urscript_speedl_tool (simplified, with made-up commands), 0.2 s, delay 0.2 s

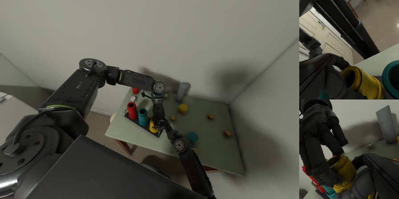R 35 584 276, -89 34 30, 31 0 95, 51, tips 14 6 105, 20 70 105, 5 70 105, -8 36 47, -18 35 43. L 35 542 276, 1 100 0, -6 0 100, 56, tips 15 -5 105, 20 -75 105, 5 -74 105, -8 -34 48, -18 -34 43. Base. Head 23 52. Camera 675, 0 78 62, 100 0 0

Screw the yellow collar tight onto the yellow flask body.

right: speedl(in_tool([0.000, 0.000, 0.000, 0.00, 0.00, 0.00]), a=5)
right: rq_move(139)
right: set_thumb([0.000, 0.000, 0.000])
right: set_index([0.000, 0.000, 0.000])
right: set_middle([0.000, 0.000, 0.000])
right: set_ring([0.000, 0.000, 0.000])
right: set_little([0.000, 0.000, 0.000])
left: speedl(in_tool([0.001, 0.001, -0.002, 0.00, 0.00, -0.77]), a=5)
left: rq_move(42)
left: set_thumb([-0.003, 0.010, 0.000])
left: set_index([0.000, -0.009, 0.000])
left: set_middle([0.000, -0.010, 0.000])
left: set_ring([-0.001, 0.004, 0.015])
left: set_little([-0.001, -0.001, 0.008])
set_base([0.000, 0.000, 0.00])
set_head([0.00, 0.00])
